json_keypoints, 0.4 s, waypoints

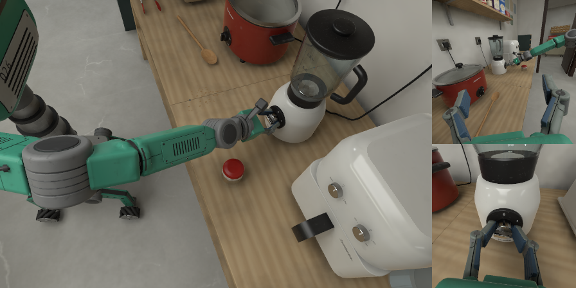R 813 -150 90, 78 46 -43, 42 -89 -21, 33. L 410 321 279, 68 -73 -7, -72 -68 14, 116. Base. Camera 583 -573 740, 8 46 -88, 100 -5 7
{"right": {"points": [719.9, -206.2, 140.6, 802.2, -127.1, 95.1, 824.1, -173.8, 84.1]}, "left": {"points": [328.3, 409.0, 287.7, 361.0, 275.0, 288.4, 458.7, 367.8, 269.9]}, "base": [0.0, 0.0, 0.000]}

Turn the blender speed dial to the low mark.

{"right": {"points": [714.6, -195.7, 142.0, 804.0, -132.5, 89.6, 820.8, -166.2, 91.1]}, "left": {"points": [328.7, 409.0, 287.6, 361.4, 275.0, 288.2, 459.1, 367.8, 269.7]}, "base": [0.0, 0.1, 0.000]}
